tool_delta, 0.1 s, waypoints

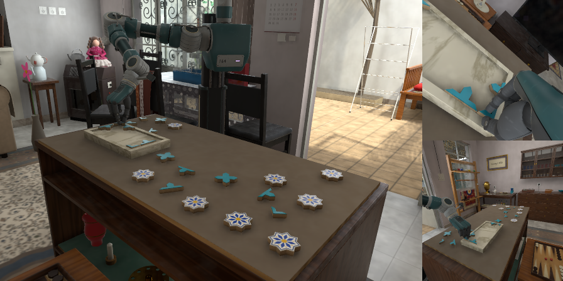R -339 353 1197, 0 100 0, -63 0 -77, 1, tips 15 33 124, 16 54 126, 6 45 63, -10 43 56, -22 41 51. Base. Camera 1229, 1 33 94, 100 -3 0

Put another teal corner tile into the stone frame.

R500501500500500500506t500495500i499504500m500500500r501500499l500500500 B500500500
